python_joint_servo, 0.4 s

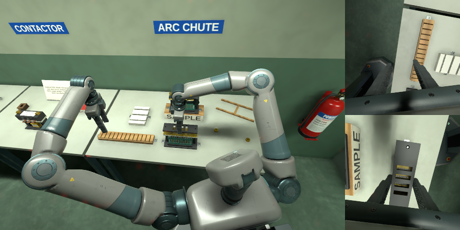R joints 134 2 -111 94 -46 74 4, 493 93 160, 0 0 -100, -95 31 0, 58. L joints -17 128 34 90 126 -101 -70, 498 483 278, 0 0 -100, 100 0 0, 60. Torso joints 566. Base. Camera -109 203 923, 68 -8 -73, -18 -98 -6
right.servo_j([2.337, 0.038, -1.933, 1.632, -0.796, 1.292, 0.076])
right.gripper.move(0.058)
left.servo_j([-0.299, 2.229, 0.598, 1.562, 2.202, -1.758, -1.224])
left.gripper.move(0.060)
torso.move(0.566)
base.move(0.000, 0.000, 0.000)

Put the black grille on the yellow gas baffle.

right.servo_j([2.334, 0.039, -1.936, 1.641, -0.802, 1.284, 0.081])
right.gripper.move(0.050)
